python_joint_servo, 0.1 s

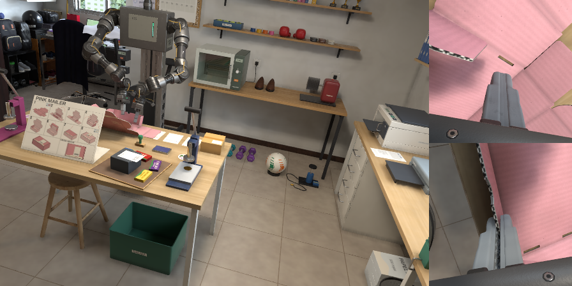R joints 60 5 -117 85 -39 -47 71, 452 -1 55, 39 16 -91, 92 -8 38, 3. L joints 39 18 -52 69 -56 -49 32, 573 140 72, 27 -12 -95, 90 38 21, 0. Torso joints 908. Base. Camera 2468 927 914, -90 -12 -42, -19 97 13
right.servo_j([1.050, 0.079, -2.038, 1.487, -0.684, -0.824, 1.236])
right.gripper.move(0.003)
left.servo_j([0.675, 0.306, -0.904, 1.203, -0.974, -0.856, 0.551])
left.gripper.move(0.000)
torso.move(0.908)
base.move(0.000, 0.000, 0.000)

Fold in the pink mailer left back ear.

right.servo_j([1.050, 0.068, -2.050, 1.505, -0.705, -0.832, 1.273])
right.gripper.move(0.000)
left.servo_j([0.666, 0.417, -0.945, 1.275, -0.858, -0.854, 0.553])
